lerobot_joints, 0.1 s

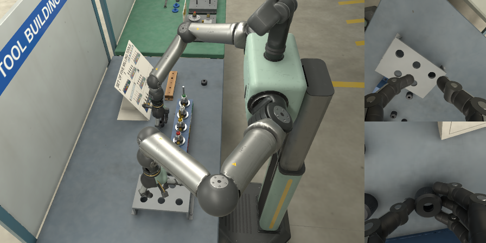R joints 81 28 -125 78 -50 0 -118, 545 -223 30, 0 0 -100, -17 -98 0, 33, tips 0 -22 144, 23 19 145, 0 28 147, -23 20 145. L joints 121 63 -123 118 -80 10 -7, 453 350 315, 1 0 -100, 85 52 1, 32, tips 0 26 145, 23 -103 129, 0 -24 146, -23 -102 129. Torso joints 894. Base. Camera 259 891 1346, 9 -65 -75, -99 -9 -5
{"right_j1.pos": 81.1, "right_j2.pos": 28.0, "right_j3.pos": -124.8, "right_j4.pos": 77.6, "right_j5.pos": -50.0, "right_j6.pos": -0.1, "right_j7.pos": -117.9, "right_grip.pos": 26, "right_thumb_x.pos": 0.0, "right_thumb_y.pos": -22.5, "right_thumb_z.pos": 143.7, "right_index_x.pos": 23.0, "right_index_y.pos": 19.3, "right_index_z.pos": 144.8, "right_middle_x.pos": 0.0, "right_middle_y.pos": 28.0, "right_middle_z.pos": 147.0, "right_ring_x.pos": -23.0, "right_ring_y.pos": 19.6, "right_ring_z.pos": 144.7, "left_j1.pos": 121.4, "left_j2.pos": 63.3, "left_j3.pos": -122.6, "left_j4.pos": 118.0, "left_j5.pos": -79.6, "left_j6.pos": 9.6, "left_j7.pos": -6.9, "left_grip.pos": 25, "left_thumb_x.pos": 0.0, "left_thumb_y.pos": 25.9, "left_thumb_z.pos": 145.0, "left_index_x.pos": 23.0, "left_index_y.pos": -102.9, "left_index_z.pos": 128.7, "left_middle_x.pos": 0.0, "left_middle_y.pos": -23.6, "left_middle_z.pos": 146.4, "left_ring_x.pos": -23.0, "left_ring_y.pos": -102.2, "left_ring_z.pos": 129.4, "t1.pos": 894.3, "forward.pos": 0.0, "left.pos": 0.0, "turn_left.pos": 0.0}

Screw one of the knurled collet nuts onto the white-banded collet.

{"right_j1.pos": 86.0, "right_j2.pos": 30.5, "right_j3.pos": -125.0, "right_j4.pos": 84.1, "right_j5.pos": -52.5, "right_j6.pos": 0.0, "right_j7.pos": -120.8, "right_grip.pos": 14, "right_thumb_x.pos": 0.0, "right_thumb_y.pos": -14.6, "right_thumb_z.pos": 141.3, "right_index_x.pos": 23.0, "right_index_y.pos": 17.4, "right_index_z.pos": 144.9, "right_middle_x.pos": 0.0, "right_middle_y.pos": 14.0, "right_middle_z.pos": 144.0, "right_ring_x.pos": -23.0, "right_ring_y.pos": 17.2, "right_ring_z.pos": 144.8, "left_j1.pos": 121.4, "left_j2.pos": 63.4, "left_j3.pos": -122.6, "left_j4.pos": 118.1, "left_j5.pos": -79.6, "left_j6.pos": 9.6, "left_j7.pos": -6.8, "left_grip.pos": 26, "left_thumb_x.pos": 0.0, "left_thumb_y.pos": 25.8, "left_thumb_z.pos": 145.0, "left_index_x.pos": 23.0, "left_index_y.pos": -103.3, "left_index_z.pos": 128.2, "left_middle_x.pos": 0.0, "left_middle_y.pos": -23.7, "left_middle_z.pos": 146.4, "left_ring_x.pos": -23.0, "left_ring_y.pos": -102.2, "left_ring_z.pos": 129.4, "t1.pos": 894.5, "forward.pos": 0.0, "left.pos": 0.2, "turn_left.pos": 0.0}
